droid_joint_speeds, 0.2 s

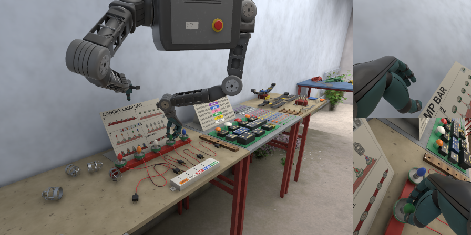R joints -6 -2 -57 81 -19 -91 132, 221 53 84, -10 33 -94, 27 -90 -34, 19, tips 15 28 124, 23 62 125, 6 61 124, -10 43 56. L joints -60 29 5 136 129 7 -108, 319 265 332, 56 -11 -82, -81 15 -57, 42, tips 15 -18 124, 24 -75 125, 6 -75 126, -10 -40 66. Torso joints 670. Base. Camera -872 354 588, 90 -28 -32, -30 -95 -2

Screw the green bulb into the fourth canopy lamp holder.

[0.01, 0.01, -0.01, 0.01, 0.00, 0.01, -0.03, 0.96, -0.001, -0.008, 0.006, 0.001, 0.007, 0.002, 0.000, 0.000, 0.000, 0.000, 0.000, 0.000, 0.00, 0.00, 0.00, 0.00, 0.00, 0.00, 0.00, 0.56, 0.000, 0.000, 0.000, 0.000, 0.000, 0.000, 0.000, 0.000, 0.000, 0.000, 0.000, 0.000, 0.000, 0.000, 0.000, 0.00]
